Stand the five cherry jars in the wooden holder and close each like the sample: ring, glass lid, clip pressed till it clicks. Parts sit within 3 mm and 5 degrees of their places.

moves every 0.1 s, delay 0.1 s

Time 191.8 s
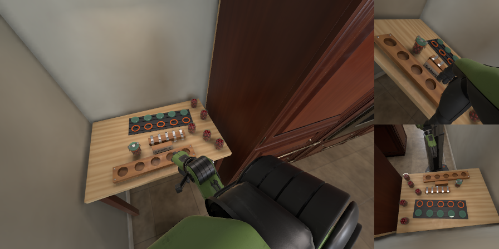C550 R494654313500600501444500583096t515488623i521606624m504606625r487607622e548635240

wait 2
Ri501500500r500489501
Ri502500500m501500500r500458494
Rm502500500r502436467
Rm502500500r503448447
Ri501500500r502476456
Rr501496478
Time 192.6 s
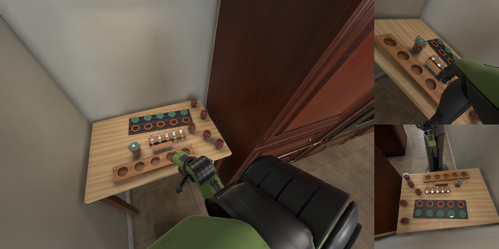C550 R494654313500600501444500583096t515488623i523606624m506606625r490540581e548635240

Rr500499493
Rt500501500i500499500m500499500r500501495
R503499507500503500500t500505501i500492501m500495500r500501496
R507498518499507499500i500492501
R512496531499512499500t500507501m500495500
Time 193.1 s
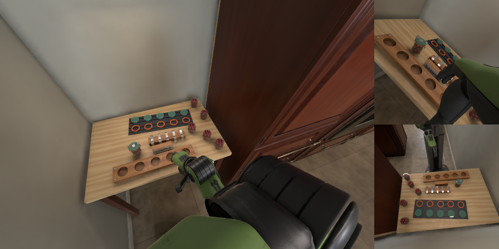C550 R494654315500600501446500584096t515491624i524600625m506603625r490540566e551635245

R516494541499516498500m500495500
R519493546500519498500t500505501i500498500m500498500
R520492546500520498500t500515502i500493501m500493500r500500498
R520492544500520498500t500501500i500501500m500498500r500500501
R520492542501520498500t500497499i500502500r500500501
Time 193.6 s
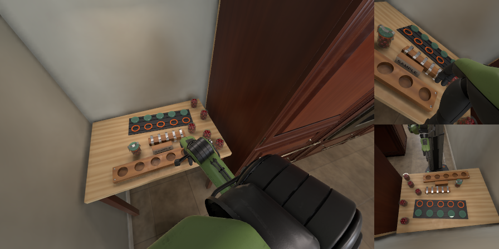C550 R503651335503600499474502597077t515503626i524593626m506596625r490540565e558634271

R520493541501520499500r500500501
R520493540501520499500
R520493540500520499500
R520493540501519499500
R521493540501519499500
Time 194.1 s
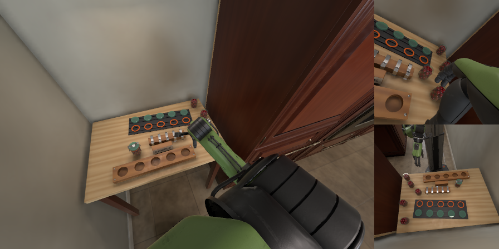C550 R513648356504600497510502599084t515497624i524596626m506596625r490540566e559629290

R522492540501520500500
R522492540502520500500
R522493541502519501500
R523494540502519501500
R524494539502520502500
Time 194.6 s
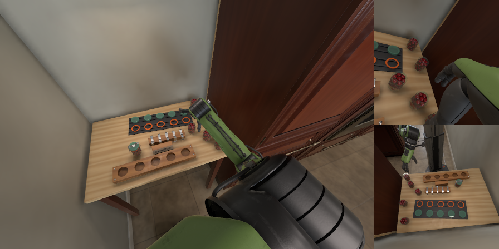C550 R524644378503600498544500590085t515497624i524597626m506596625r490540566e558622306

R522495532502517502500
R517496523502512501500
R511497513501507501500
R505498505
hold
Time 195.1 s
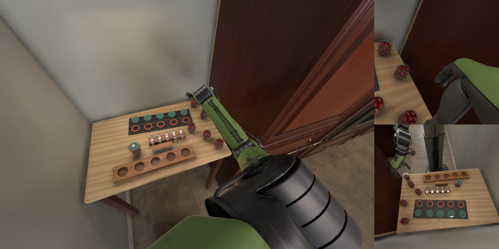C550 R532642390500600500563500577085t515497624i524597626m506596625r490540566e557617313

hold
R500500499500500500500
hold
R500502500
R500507500e500507500
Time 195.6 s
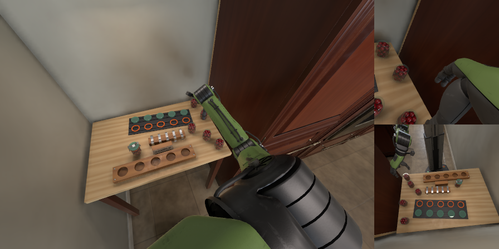C550 R532643390500600500563500577085t515497624i524597626m506596625r490540566e557617312

R500515500e500516500
R500522499e500522500
R500527500e500524498
R499526500e500523499
R499524500e500523499
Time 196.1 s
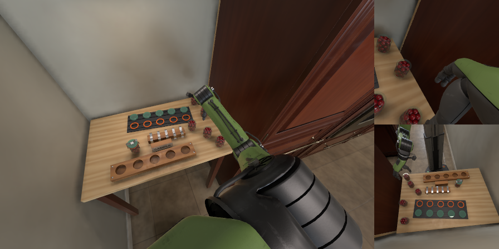C550 R532644390500600500563501577085t515497624i524597626m506596625r490540566e557617312

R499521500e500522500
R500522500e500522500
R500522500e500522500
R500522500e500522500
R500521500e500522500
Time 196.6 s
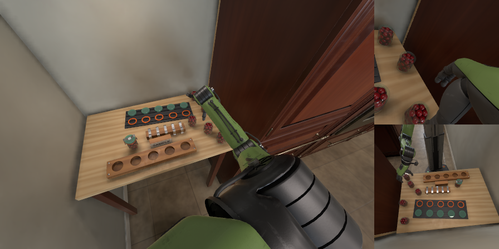C550 R532644390500600500563500577085t515497624i524597626m506596625r490540566e557617312

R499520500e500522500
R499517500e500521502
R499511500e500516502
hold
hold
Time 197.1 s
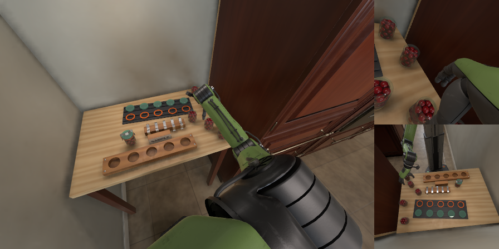C550 R532642390500600500563500577085t515497624i524597626m506596625r490540566e557617313

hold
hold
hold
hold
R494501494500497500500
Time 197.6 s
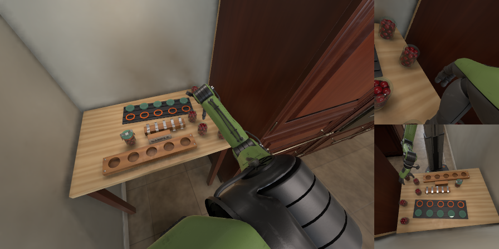C550 R532642390500600500563500577085t515497624i524597626m506596625r490540566e557617313

R487500487500493500500
R481500481500489500500
R479499479500487500500
R481500482500489500500
R487500488500492500500
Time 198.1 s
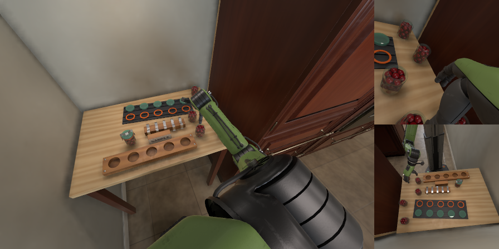C550 R524642382500600500549500587085t515497624i524597626m506596625r490540566e557621307

R493501494
hold
hold
R499500500500500500500
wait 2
R497501495500498500500t500506500i500496500m500495500
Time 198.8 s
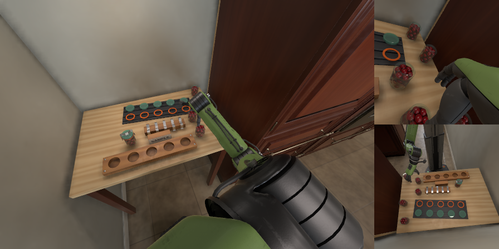C550 R522642380500600500546500589085t515497624i524597626m506596625r490540566e556622306

R495504490500496500500
R495510488500495500500i500496500m500495500
R497515490500494500500t500501500i500501500m500499500
R498522494500494500500t500507500i500498500m500497500r500500499
R499526498500494500500t500501500m500499500r501500500
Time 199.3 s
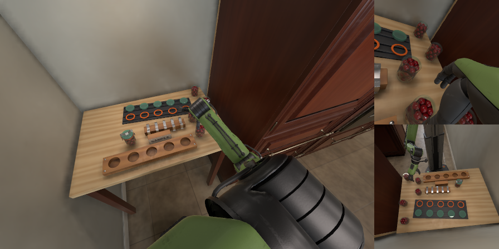C550 R520648376500600500537500593074t515503624i524593626m506591625r490540566e558625301

R499528499500494500500t500506500m500497500r500500499
R499525500500494500500t500497500m501500500r500500501
R500518500500496500500
R500511500500498500500t500504500i500497500m500496500
R500505500500499500500t500512500i500489500m500488500
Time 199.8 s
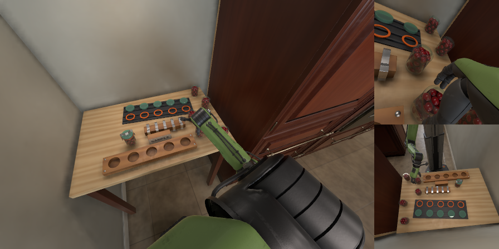C550 R520659376500600500530500596070t515505624i523590626m507589625r490540566e559627296

R500502500m500488500
Rt500504500i500490500m500495500
R500500500t500497500
Rt500503499i500499499m500497499r500500499
Rt501513498i500496499m500493498r500500497
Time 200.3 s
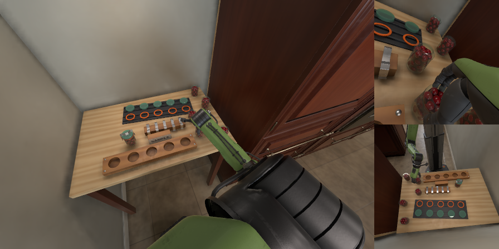C550 R520660376500600500529500596053t515511624i524579626m506580625r490540566e559627296

Rt501521497i499492499m500489498
Rt501521497i499490499r500500497
R499498500t501522497i499488499m499487498r500500497
R500490500500502500500r500500497
R500480500500504500500r500500497
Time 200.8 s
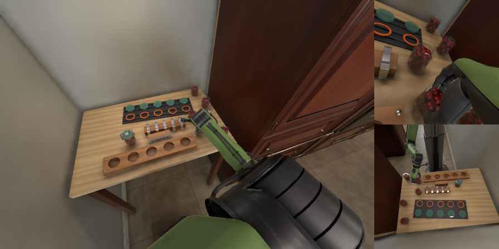C550 R520659376500600500530500595049t516514624i524578625m506578626r490540561e559626296

R499469500500507500500i499490499r500500497
R499462499500508500500t500519497i499491499m500490497
R499458500500508500500t500518498i499492499r500501497
R500460500500507500500t500516498i499493499m500491498
R500468500500505500500t500515498
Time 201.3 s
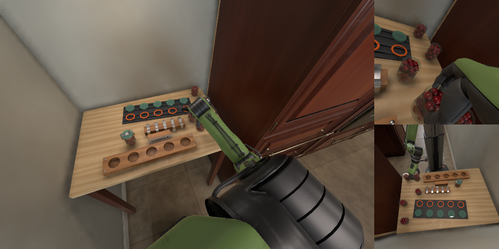C550 R520640376500600500542500591049t515513624i523578626m506578626r490541557e557623304

R500478500500504500500t500516498r500501499
R500488500
hold
R500499499t500517498r500501499
hold
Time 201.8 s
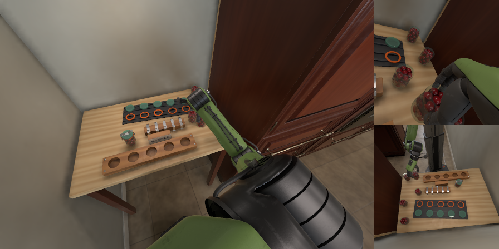C550 R520635376500600500545500589049t515513624i523578626m506578626r490542556e555621307

B500500501
B497500510
B493500526
R499499499 B488500545
R498498499 B484499558
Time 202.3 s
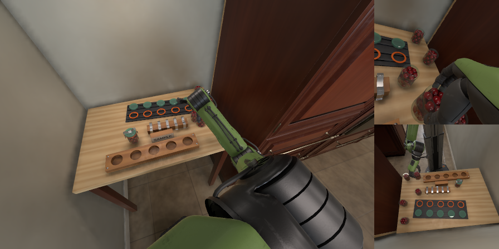C550 R520635376500600500545500589049t515513625i523578626m506578626r490543555e555621307

B482499566
B482499567
B483499562
B486499551
B490500535
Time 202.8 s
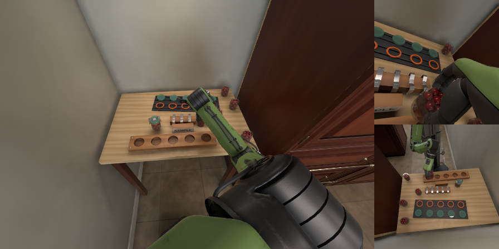C550 R520635376500600500545500589049t515513625i523578626m506578626r490543555e555621308

B496500516
R501500500
hold
hold
hold
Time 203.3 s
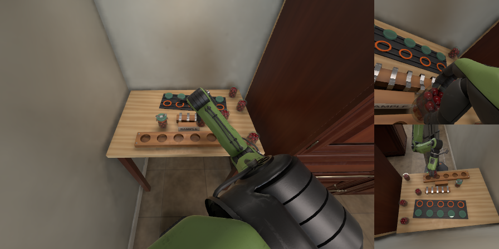C550 R520635376500600500545500589049t515513625i523578626m506578626r490543555e555621307

hold
R493499498500495500500
R486500498500490500500
R478501496500486500500
R472501495500483500500
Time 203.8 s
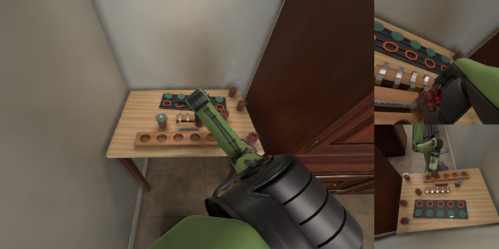C550 R515635375500600500535500594049t515513625i523578626m506578626r490543555e553623306

R468502494500481500500
R466502494500481500500
R465502493500481501500
R463502493500481501500
R462502493500481501500t499517498
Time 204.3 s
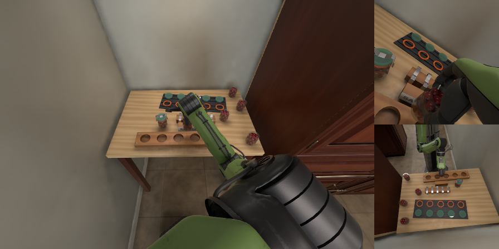C550 R498637372500600500501500600049t515513625i523578626m506578626r490543555e541628302

R460502493500481500500
R459503492500481500500
R457503492500481501500
R456503492500481501500
R454502492500481500500
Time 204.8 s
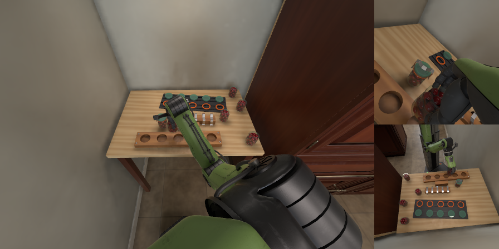C550 R477639369500600500468500595049t514513625i523578626m506578626r490543555e525630298

R452503491500481500500
R450503491500481501500
R449504490500482501500
R447505490500482501500t502517498m501490497
R448510490500482500500
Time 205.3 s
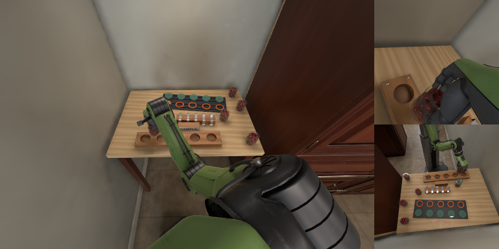C550 R451641365500600500438500579049t514513625i523578626m506578626r490543555e505627295

R451514490500484500500
R465518493500490501500
R481519495500495501500
R494512498
R499504499t501518497i499492498
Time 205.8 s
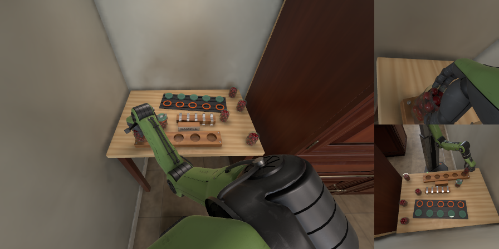C550 R436650362500600500426500567049t515513625i524578626m507578625r490543555e497624292

hold
hold
R506490503500502500500t501521497i499491499m500489497
R511485506500504500500
R513494508500505500500t501522496
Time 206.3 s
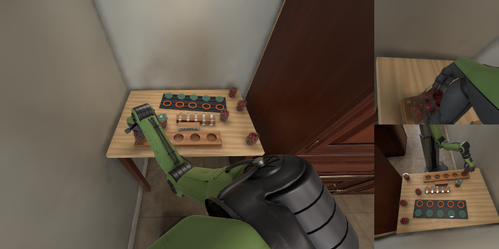C550 R438647363500600500428500569049t515513624i524578625m507578625r490543555e498624294

R510509506500504500500
R506511503500503500500t501521497
hold
Rt501519497i499491499
hold
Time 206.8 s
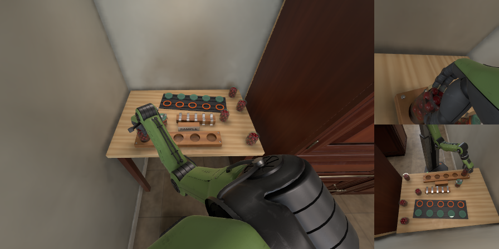C550 R441650365500600500431500572049t515514624i524578625m507578625r490543555e500625294

R501499500t501518497i499492499m499490497
R501501500501498499500
R500504500501496498500
R500505499501497498500
R500505499t501520497i499491499m500489497
R500508499
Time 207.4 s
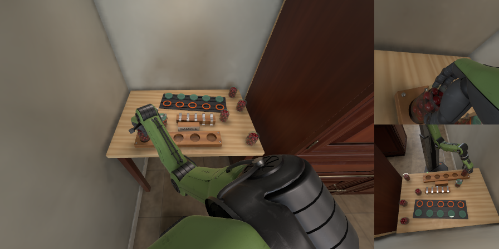C550 R441651365502600501429500570049t515514624i524578625m506578625r490543555e500625293

R500509500
R500510500
R501509500
R501508500
R500505500
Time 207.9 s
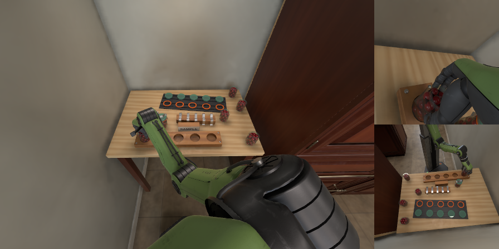C550 R441657365502600501429501570049t515514624i524578625m506578625r490543555e501626292

hold
hold
R500501500t501515498i499494499m500492498
Rt500505500i500498500m500497500
Rt500499500i500501500m500501500
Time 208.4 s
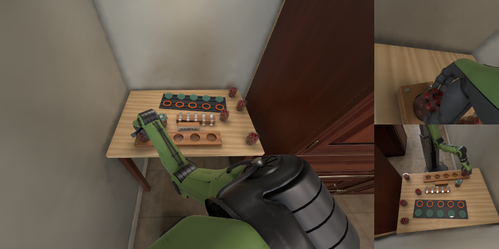C550 R441658365502600502429500570050t515513624i523578625m506578625r490543555e501626292

Rt500498500i500502500m500502500
Rt500497500i500504500m500504500
Rt500497500i500505500m500504500
Rt500496500i500506500m500505500r500498505
Rt500498500m500504500r500499505
Rr500499505
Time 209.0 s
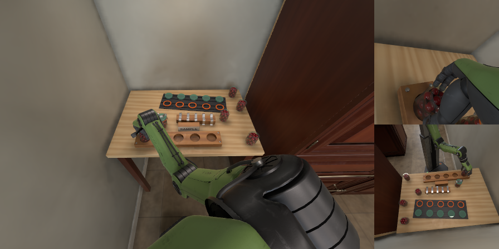C550 R441658365502600501429501570062t515508624i524585625m506585625r490541559e501626292

Rr500499506
R500498500t500496500i500504500m500504500
R500491500t500489500i500511500m500511500r500499504
R500482500
R500473500
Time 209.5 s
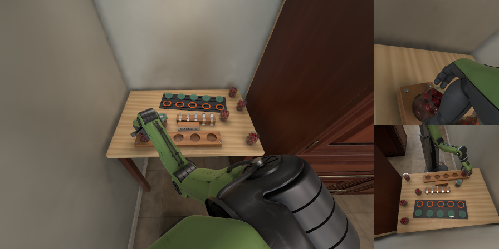C550 R441654365502600501429501570081t515499625i524595626m506594625r490540565e501626293

R499469500500499500500
R499473500
R500481500
R500490500
R500496500
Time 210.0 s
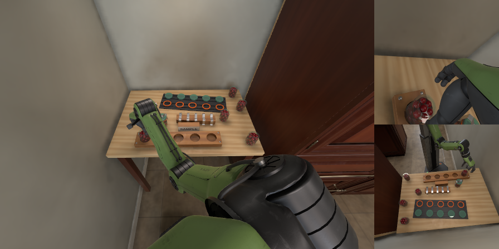C550 R441643365502600502428500569085t515496624i524596625m506596625r490540566e498624296

hold
hold
B500500496
B500500485
B500500467
R502500500 B500500450
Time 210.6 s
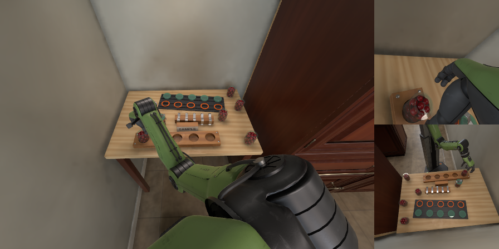C550 R441643365502600501428501569085t515496624i524596625m506596625r490540566e499624296

B500500438
R502500500 B500500431
B500500429
B500500431
B500500439
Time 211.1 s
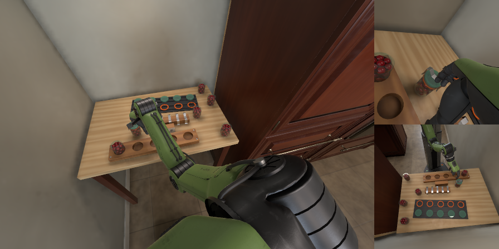C550 R442643365502600502428501570085t515496624i524596625m506596625r490540566e499624296

B500500452
B500500468
R499500500 B501500485
R498500499 B506500494
B517500494
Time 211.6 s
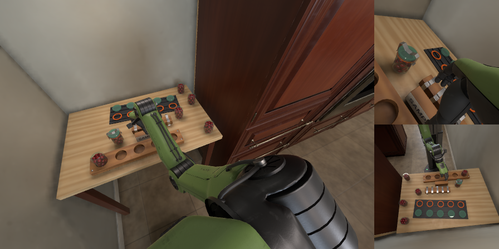C550 R441643365502600502428500569085t515496624i524596625m506596625r490540566e498624296

B531500487
B543499479
B553499473
B561498470
R500500501 B566498469
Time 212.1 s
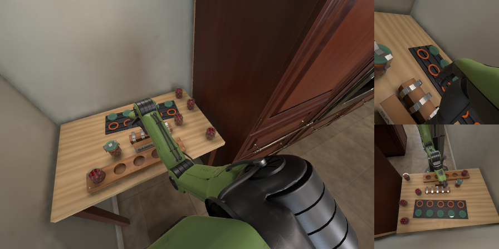C550 R441643365502600502428500569085t515496624i524596625m506596625r490540566e498624296

B567498468
B564498470
B560498472
B552499476
B542499481
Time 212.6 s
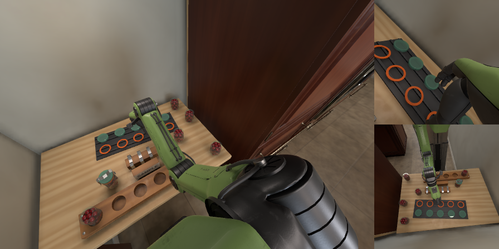C550 R441643365502600501428501569085t515496624i524596625m506596625r490540566e499624295

B530499485
R501498497 B517500492
R501498497
hold
hold
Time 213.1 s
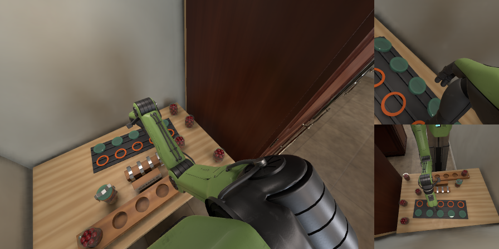C550 R441643365502600501428501569085t515496624i524596625m506596625r490540566e498624295

hold
hold
R506502512500504500500
R514502523500509500500
R522502534500514500500
